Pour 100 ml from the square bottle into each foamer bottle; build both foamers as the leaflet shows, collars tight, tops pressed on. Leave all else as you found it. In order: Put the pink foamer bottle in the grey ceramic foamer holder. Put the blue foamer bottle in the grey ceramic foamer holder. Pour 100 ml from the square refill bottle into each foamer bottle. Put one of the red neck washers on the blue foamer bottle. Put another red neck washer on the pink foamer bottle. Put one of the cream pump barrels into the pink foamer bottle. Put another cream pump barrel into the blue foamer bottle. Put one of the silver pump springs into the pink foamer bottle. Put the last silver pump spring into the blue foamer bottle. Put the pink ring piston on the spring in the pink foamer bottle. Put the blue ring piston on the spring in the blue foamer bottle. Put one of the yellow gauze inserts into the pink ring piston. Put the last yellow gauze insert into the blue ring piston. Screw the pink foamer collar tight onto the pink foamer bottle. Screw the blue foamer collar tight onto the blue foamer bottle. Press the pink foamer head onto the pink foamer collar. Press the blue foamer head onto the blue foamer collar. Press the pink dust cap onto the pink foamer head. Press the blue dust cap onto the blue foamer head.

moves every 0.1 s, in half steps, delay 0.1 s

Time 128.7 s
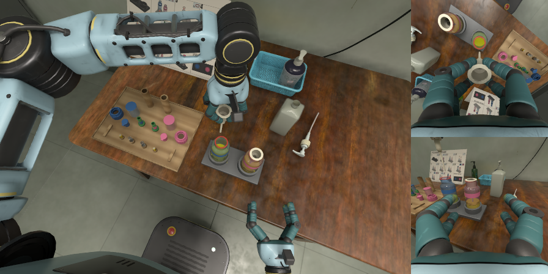C565 R547645263502507600600500498081t518451631i519549631m481549631r481451631e528609141 L513609316500600500401500485008t518512631i519488630m481488631r481512631e437558307

L504530457504500501500
L502554472509500502500
L500574485511500503500
L498580494511500503500
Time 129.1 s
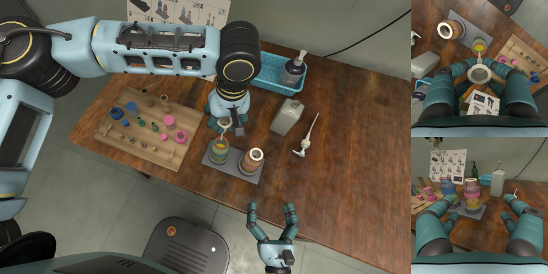C565 R547645263502507600600500498081t518451631i519549631m481549631r481451631e528609141 L514615310499600503401500484008t518512631i519488630m481488631r481512631e438560307

L499582496513500502500
L499580496513500500500e509520502
L499572496513500500500
L497558497
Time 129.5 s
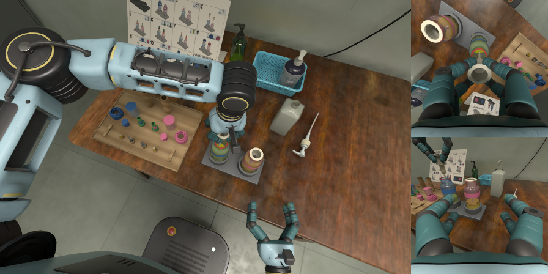C565 R547645263502507600600500498081t518451631i519549631m481549631r481451631e528609141 L514630310498599510401499484008t518512631i519488630m481488631r481512631e440564307

L497536497506500500500
hold
hold
hold
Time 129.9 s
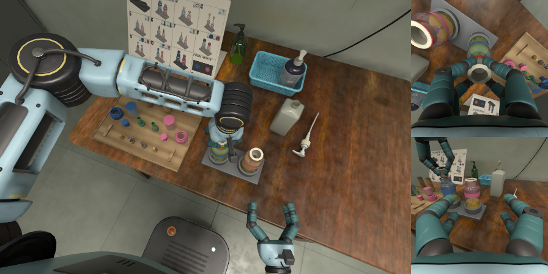C565 R547645263502507600600500498081t518451631i519549631m481549631r481451631e528609141 L514636310498599514401500484008t518512631i519488630m481488631r481512631e440566307

hold
hold
L500502500
L500506500t500497499i501505498m501507497r501493497
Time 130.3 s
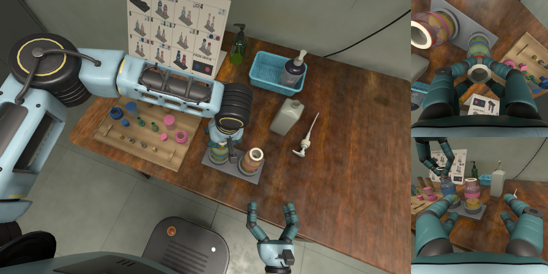C565 R547645263502507600600500498081t518451631i519549631m481549631r481451631e528609141 L514636310498599514401500484008t518512631i519488630m481488631r481512631e440566307

L499508498
L499508498
L499506496
hold
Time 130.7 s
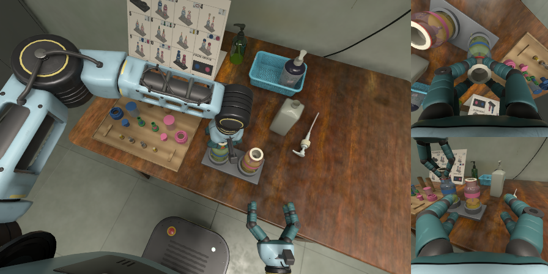C565 R547645263502507600600500498081t518451631i519549631m481549631r481451631e528609141 L514637310498599514401500484008t519512631i519488630m481488630r481512630e441566307

L499504496
L499502496498500499500
L498504499493500498500
L496502501486500496500
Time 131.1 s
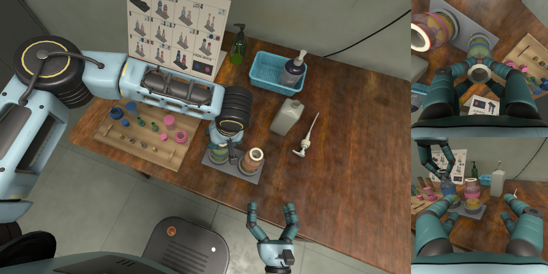C565 R547645263502507600600500498081t518451631i519549631m481549631r481451631e528609141 L514638309498599513401500484008t519512631i519488630m481488630r481512630e441567307

L497504505480500498500
L497502505478500496500
L497502505482500497500
hold
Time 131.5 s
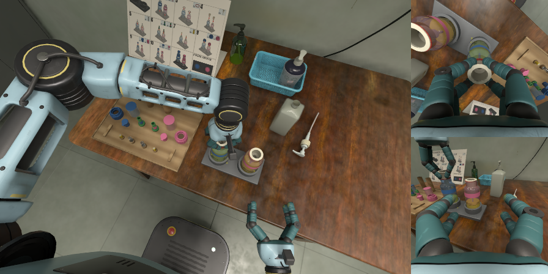C565 R547645263502507600600500498081t518451631i519549631m481549631r481451631e528609141 L514639310499600502401500484008t519512631i519488630m481488630r481512630e439570308

hold
hold
hold
L499500498
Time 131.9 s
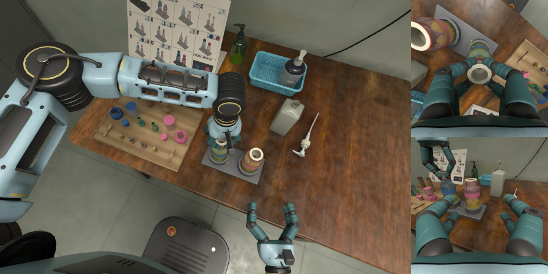C565 R547645263502507600600500498081t518451631i519549631m481549631r481451631e528609141 L514639310500600499401500484008t519512631i519488630m481488630r481512630e439570308

Lt500498499i501504499m501504498r501496498
Lt500499500i500501500m500501500r500499500
Lt500501500i500499500m500499500r500501500
Lt500504500i500497500m500497500r500503500
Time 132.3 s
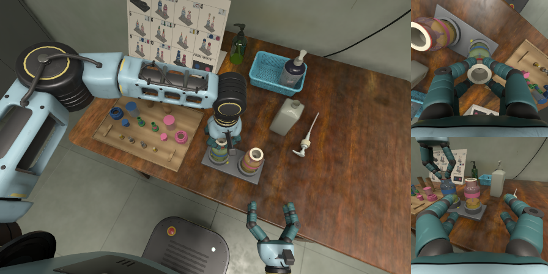C565 R547645263502507600600500498081t518451631i519549631m481549631r481451631e528609141 L514639310500600499401500484009t519513631i519487631m481487630r481513630e439570308

Lt500506500i500495500m500495500r500505500
Lt500514500i500486500m500486500r500514500
Li500487500r500514500
Lt500507500i500491500m500492500r500509500
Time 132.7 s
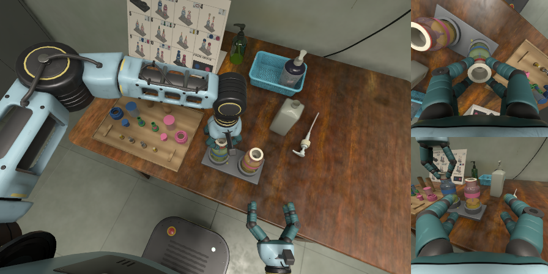C565 R547645263502507600600500498081t518451631i519549631m481549631r481451631e528609141 L514639310500600499401500484027t519523631i519479631m481479631r481521631e439570308

Li500497500
hold
hold
hold
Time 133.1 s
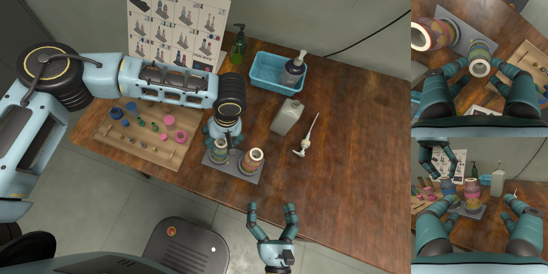C565 R547645263502507600600500498081t518451631i519549631m481549631r481451631e528609141 L514639310500600499401500484037t519527631i519473631m481474631r481527631e439570308

L499500498
L499502498
L498504499
L498504499
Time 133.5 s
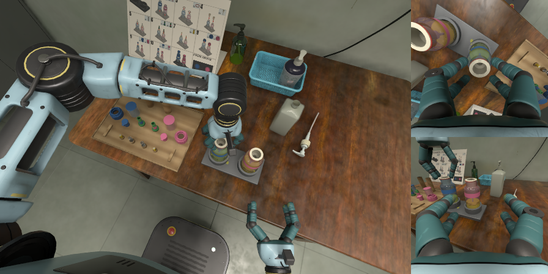C565 R547645263502507600600500498081t518451631i519549631m481549631r481451631e528609141 L514639310500600499401500484037t519527631i519473631m481474631r481527631e439571308

L498506499
L499506498
L499506498
hold
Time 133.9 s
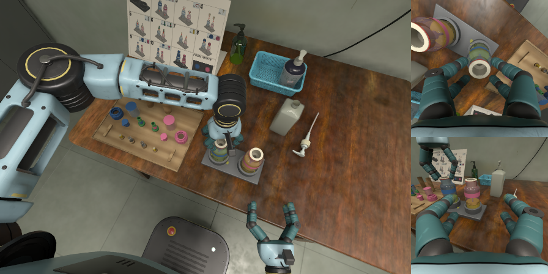C565 R547645263502507600600500498081t518451631i519549631m481549631r481451631e528609141 L514640310500600499401500484037t519527631i519473631m481474631r481527631e439571308

L498496499
L498480499
L498462499
L498452499
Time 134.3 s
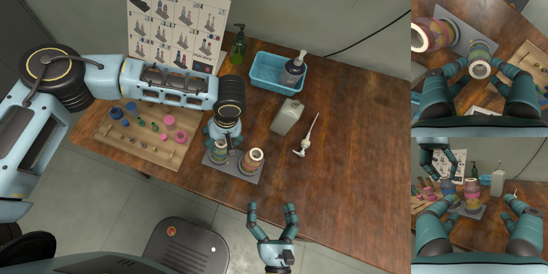C565 R547645263502507600600500498081t518451631i519549631m481549631r481451631e528609141 L514639310500600499401500484037t519527631i519473631m481474631r481527631e438570308

L498456499
L498470499
hold
hold
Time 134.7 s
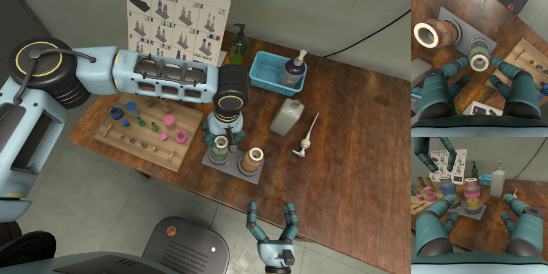C565 R547645263502507600600500498081t518451631i519549631m481549631r481451631e528609141 L514632310500600499401500484037t519527631i519473631m481474631r481527631e438568308

hold
hold
Lt500502501i500498501m500497501r500502501
Lt500513503i500487503m500487503r500513503
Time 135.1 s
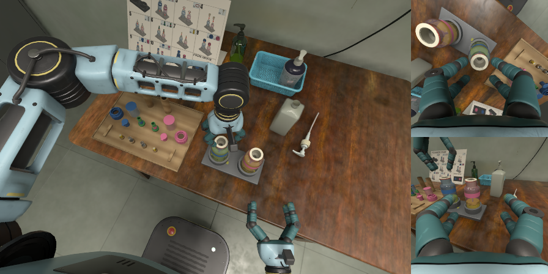C565 R547645263502507600600500498081t518451631i519549631m481549631r481451631e528609141 L514632310500600499401500484037t519527631i519473631m481474631r481527631e438568308

Lt500523503i500473503m500473503r500527503
Lt500531500i500469500m500466500r500531500
Lt500527497i500472497m500471497r500528497
Lt500517497
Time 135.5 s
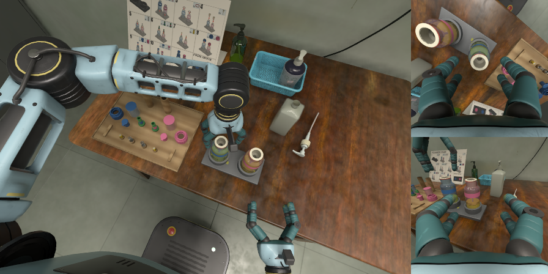C565 R547645263502507600600500498081t518451631i519549631m481549631r481451631e528609141 L514632310500600499401500484091t519554634i519447634m481446634r481553634e438568308

Lm500492498r500509498
hold
Lt500499500i500500499m500501500r500501500
L490492501500502500500t500488500i500512500m500512500r500488500
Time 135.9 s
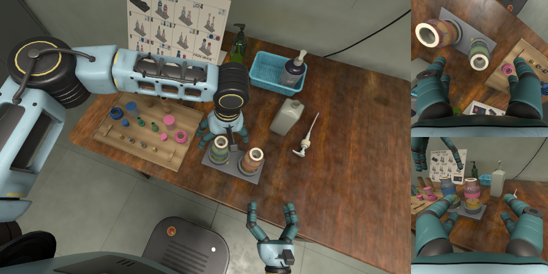C565 R547645263502507600600500498081t518451631i519549631m481549631r481451631e528609141 L514632310500600499401500484111t519566631i519435631m481434631r481566631e438568308

L476484503500506500500e480482502
L449488509500512500500t500489500i500512500m500511500r500489500e452486506
L419506516500518500500t500489500i500511500m500511500r500489500e425496508
L396526521501522502500t500489497i500511497m500511498r500489498e406510508
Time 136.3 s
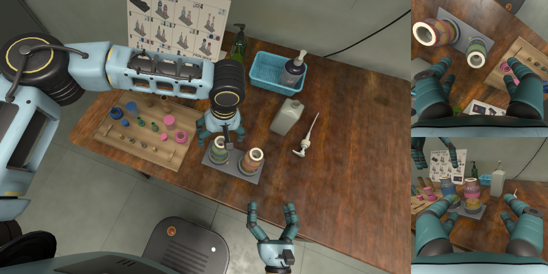C565 R547645263502507600600500498081t518451631i519549631m481549631r481451631e528609141 L509631311500600500401500489089t519553631i519447631m481447631r481554631e431566309

L382538523501526502500t500489493i500512492m500511494r500489494e392514502
L378540525501526502500t500486485i500514486m500512487r500488487e388518494
L377542523500528500500t500485484i500516484m500516483r500484483e387516486
L377540523501526502500t500488486i500513486m500514485r500486485
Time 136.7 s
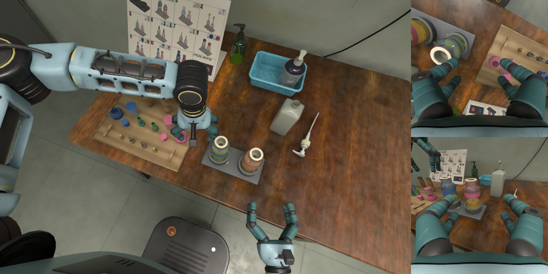C565 R547645263502507600600500498081t518451631i519549631m481549631r481451631e528609141 L490637315500600500400500503056t519536621i519463622m481461624r481539624e412569308

L377542523501528502500t500491491i500509490m500510489r500489489
L378540525499526502500t500493495i500508494m500508493r500491493
L378540525499528502500t500499500i500502499m500502499r500498499
L382542523499526502500t500498499i500504498m500505498r500495498
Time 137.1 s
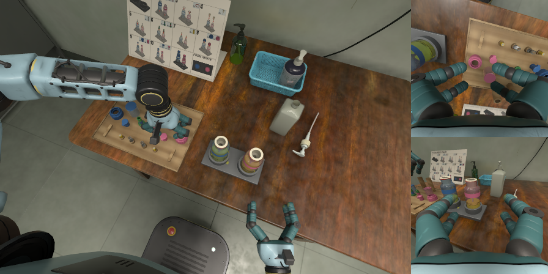C565 R547645263502507600600500498081t518451631i519549631m481549631r481451631e528609141 L469644320501600500402501520031t519523609i519476610m481475610r481525610e394572302

L387546522501526502500t500498500i500502499m500503499r500498499
L409554517501522502500m500502499
L433562512t500499500i500502499m500502499r500498499
L460564506501508502500i500501500m500501500r500499500e487510491
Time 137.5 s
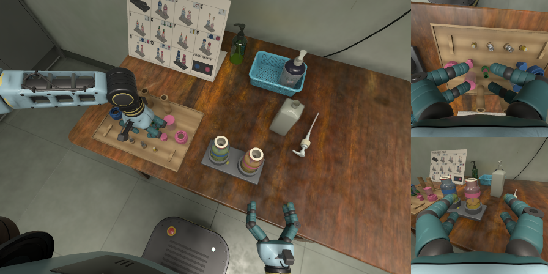C565 R546645263502507600600500498081t518451631i519549631m481549631r481451631e528609141 L451652323500600500406500534027t519522609i519478609m481478609r481522609e383575295

L482560501e500510500
L494544500
hold
hold
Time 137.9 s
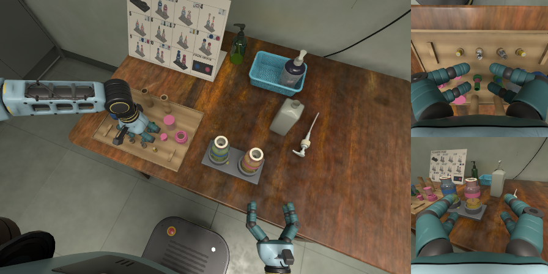C565 R547645263502507600600500498081t518451631i519549631m481549631r481451631e528609141 L447662324500600499407500536027t519522609i519479609m481478609r481522609e383577295

hold
hold
hold
hold
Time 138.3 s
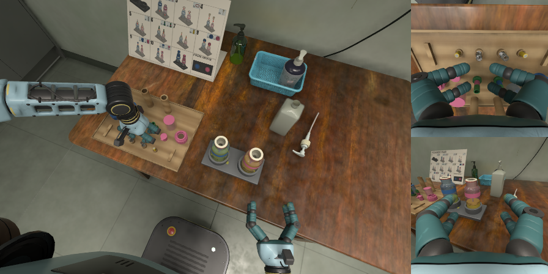C565 R546645263502507600600500498081t518451631i519549631m481549631r481451631e528609141 L447662324499600500407500536027t519522609i519479609m481478609r481522609e383577295

hold
hold
hold
hold
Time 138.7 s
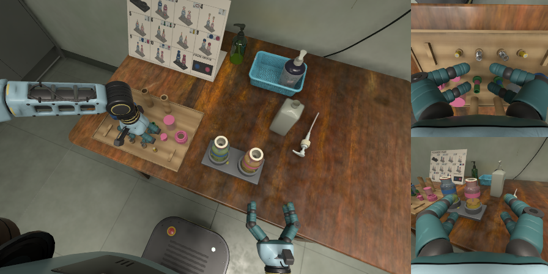C565 R547645263502507600600500498081t518451631i519549631m481549631r481451631e528609141 L447662324499600500407500536027t519522609i519479609m481478609r481522609e383577295

hold
hold
hold
hold
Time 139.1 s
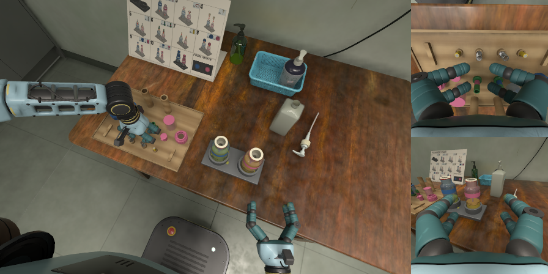C565 R547645263502507600600500498081t518451631i519549631m481549631r481451631e528609141 L447662324499600500407500536027t519522609i519479609m481478609r481522609e383577295

hold
hold
hold
hold
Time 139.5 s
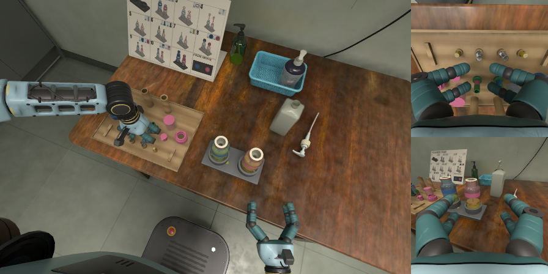C565 R547645263502507600600500498081t518451631i519549631m481549631r481451631e528609141 L447662324499600500407500536027t519522609i519479609m481478609r481522609e383577295

hold
hold
L502500499
L504500499
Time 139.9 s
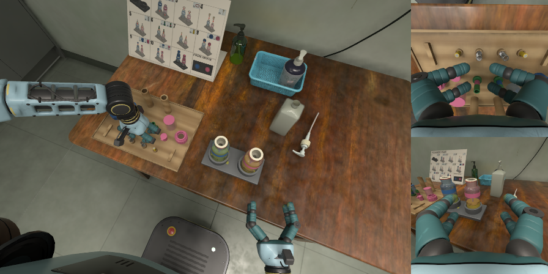C565 R547645263502507600600500498081t518451631i519549631m481549631r481451631e528609141 L447662324499600500407500536027t519522609i519479609m481478609r481522609e383577295

hold
L501498498
hold
hold
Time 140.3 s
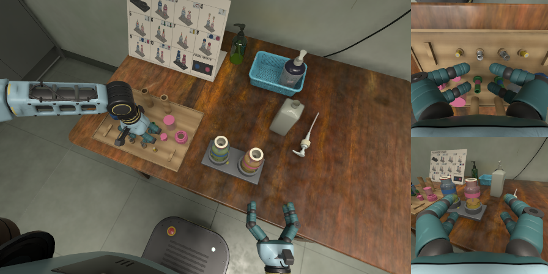C565 R547645263502507600600500498081t518451631i519549631m481549631r481451631e528609141 L447662324499600500407500536027t519522609i519479609m481478609r481522609e383577296

L499500498t500499500i500501500m500501500r500499500
L499512498t500498499i500502499m500503499r500498499
L499526498i500503498m500504498r500496498
L499538498i500501499m500501499r500499499
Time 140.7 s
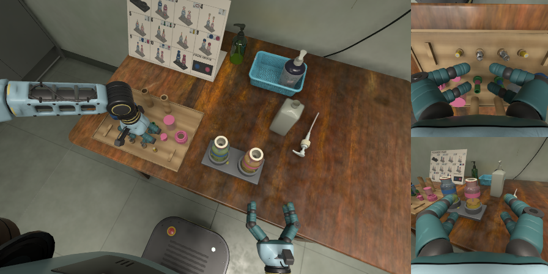C565 R547645263502507600600500498081t518451631i519549631m481549631r481451631e528609141 L447663324499600500407500536024t519521609i519480609m481480609r481520609e384578296

L499538498t500498499i500503499m500503499r500497499
L500526500501500498500t500499500i500501500m500501500r500499500
Lt500498499i500503499m500503499r500497499
Lt500501501i500499501m500499501r500501501
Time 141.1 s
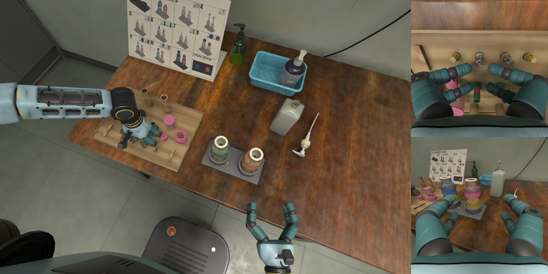C565 R547645263502507600600500498081t518451631i519549631m481549631r481451631e528609141 L447669324500600500407500536021t519519608i519482608m481482608r481518608e385580296

Lt500499500i500502500m500502500r500498500
Lt500496501i500503501m500504501r500497501
Li500504501r500496501
Lt500496501i500504501m500504501r500496501
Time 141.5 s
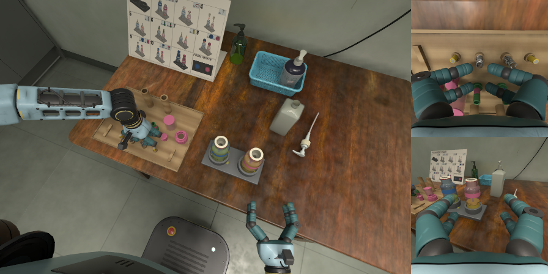C565 R547645263502507600600500498081t518451631i519549631m481549631r481451631e528609141 L447669324500600500407500536016t519516609i519484608m481485608r481516608e385580296

Lt500495501i500504501m500504501r500496501
Lt500495500i500505500m500505500r500495500
Lt500495500i500505500m500505500r500495500
Lt500495500i500505500m500505500r500495500
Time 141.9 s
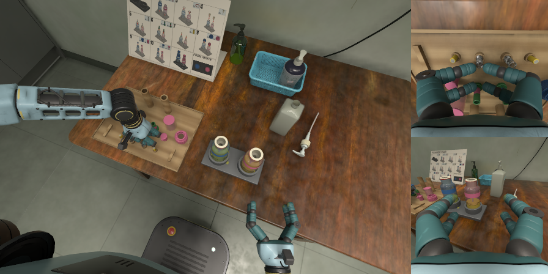C565 R547645263502507600600500498081t518451631i519549631m481549631r481451631e528609141 L447669324500600500407500536004t519510609i519490609m481491609r481510609e385580296

Lt500495500i500505500m500505500r500495500
Lt500499500i500501500m500501500r500499500
Lt500498498i500503497m500502498r500498498
Lt500498497i500504496
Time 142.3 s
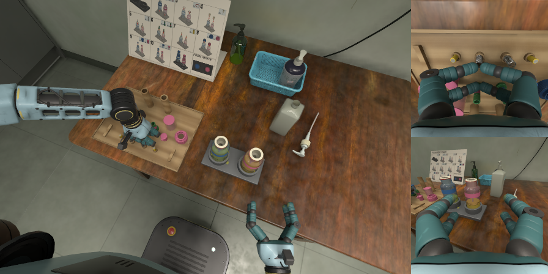C565 R547645263502507600600500498081t518451631i519549631m481549631r481451631e528609141 L447669324500600500407500536001t519508610i519490610m481493610r481507610e385580296

L499496498t500497498i500505497m500503498r500497498
L499476498
L503452497
L515424495500498500500
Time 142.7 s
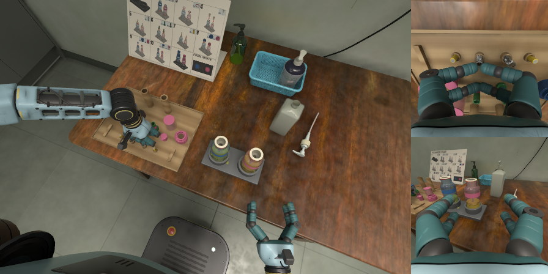C565 R547645263502507600600500498081t518451631i519549631m481549631r481451631e528609141 L447667324500600500407500536001t519508610i519491610m481494609r481507609e384579296

L532408495501494502500
L562412492501490502500e530470524
L593426489501484502500e558474539
L613442487500482500500e582476548
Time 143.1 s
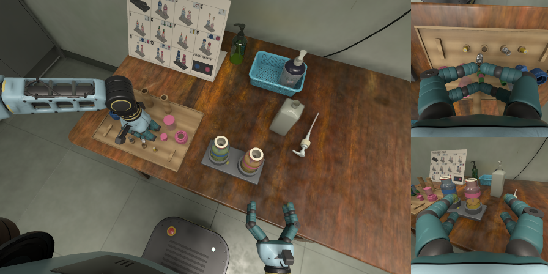C565 R546645263502507600600500498081t518451631i519549631m481549631r481451631e528609141 L453653323500600501405500532001t519508610i519491610m481494609r481507609e387574298

L621448484498480501500e592482547
L623452484498480499500e601480543
L622452482499480498500
L623452484501480498500
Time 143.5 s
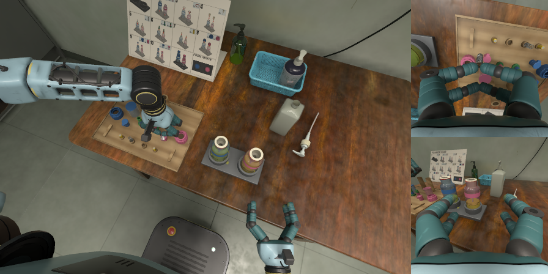C565 R547645263502507600600500498081t518451631i519549631m481549631r481451631e528609141 L474645321499600500402499521001t519508610i519490610m481494609r481507609e404571306

L620452482502480499500
L620452482500480500500
L620452482499480498500
L620452482501480498500e612482497
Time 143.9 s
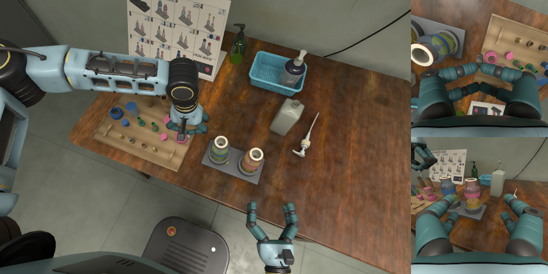C565 R547645263502507600600500498081t518451631i519549631m481549631r481451631e528609141 L495636319499600500400499509001t519508610i519490610m481494609r481507609e423569309

L621452484501480498500e614480488
L621452484501480498500i500506496e615480480
L621452484501480498500
L619456485501480498500
